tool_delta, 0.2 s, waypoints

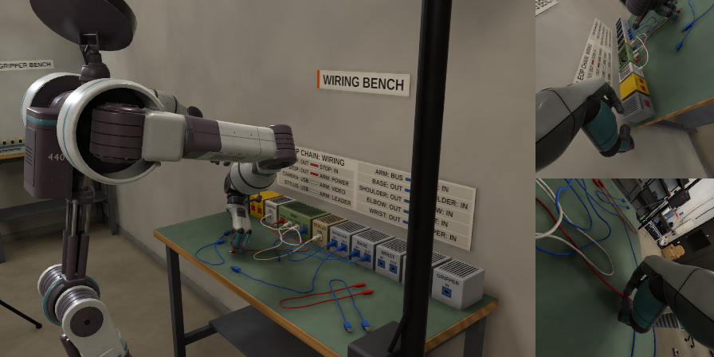R -128 727 1627, -26 96 -10, 30 -2 -96, 0, tips 24 44 133, 27 71 135, 9 56 79. L -215 534 2165, 24 92 31, -80 1 60, 15, tips 24 -34 133, 26 -83 135, 9 -54 93. Base. Camera 739, 0 27 96, 100 2 0

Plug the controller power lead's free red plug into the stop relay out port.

R495501483500499500500t501505498i501496498m500499500 L500500500500500500499t501501500i500499500m500500500 B500500500
